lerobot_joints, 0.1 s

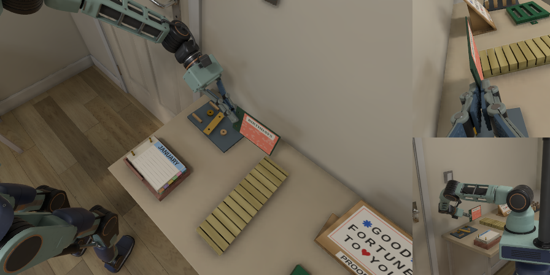R joints 7 85 -45 61 -19 49 -70, 473 -522 123, -36 -79 -49, -92 40 3, 2. Torso joints 424. Base. Camera 56 -579 676, 49 17 -86, 35 -94 2
{"j1.pos": 7.1, "j2.pos": 85.2, "j3.pos": -45.5, "j4.pos": 60.8, "j5.pos": -19.3, "j6.pos": 49.0, "j7.pos": -70.0, "grip.pos": 2, "t1.pos": 424.1, "forward.pos": 0.0, "left.pos": 0.0, "turn_left.pos": 0.0}

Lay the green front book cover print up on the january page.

{"j1.pos": 2.7, "j2.pos": 83.5, "j3.pos": -44.1, "j4.pos": 62.3, "j5.pos": -19.9, "j6.pos": 54.3, "j7.pos": -71.5, "grip.pos": 0, "t1.pos": 424.2, "forward.pos": -0.1, "left.pos": -0.1, "turn_left.pos": 0.0}
